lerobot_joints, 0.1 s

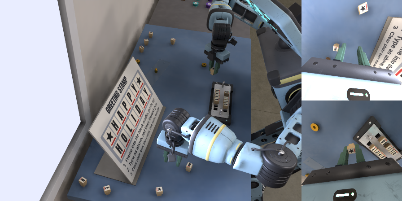R joints 135 39 -92 130 -78 89 -135, 371 -131 93, 0 0 -100, -71 70 0, 21. L joints 138 62 -104 92 98 -90 102, 535 403 80, 0 -1 -100, 95 -30 0, 35. Torso joints 347. Base. Camera 563 1089 1033, 6 -72 -69, -99 -10 2
{"right_j1.pos": 134.5, "right_j2.pos": 39.2, "right_j3.pos": -91.5, "right_j4.pos": 130.0, "right_j5.pos": -77.7, "right_j6.pos": 88.7, "right_j7.pos": -134.9, "right_grip.pos": 19, "left_j1.pos": 137.5, "left_j2.pos": 61.6, "left_j3.pos": -103.9, "left_j4.pos": 92.0, "left_j5.pos": 98.4, "left_j6.pos": -89.9, "left_j7.pos": 101.9, "left_grip.pos": 32, "t1.pos": 347.1, "forward.pos": 0.0, "left.pos": 0.0, "turn_left.pos": 0.0}

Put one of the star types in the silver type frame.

{"right_j1.pos": 133.7, "right_j2.pos": 31.5, "right_j3.pos": -89.9, "right_j4.pos": 129.3, "right_j5.pos": -77.5, "right_j6.pos": 88.2, "right_j7.pos": -150.6, "right_grip.pos": 9, "left_j1.pos": 137.1, "left_j2.pos": 60.6, "left_j3.pos": -104.9, "left_j4.pos": 80.4, "left_j5.pos": 97.8, "left_j6.pos": -90.1, "left_j7.pos": 111.6, "left_grip.pos": 32, "t1.pos": 346.9, "forward.pos": 0.0, "left.pos": 0.1, "turn_left.pos": 0.0}
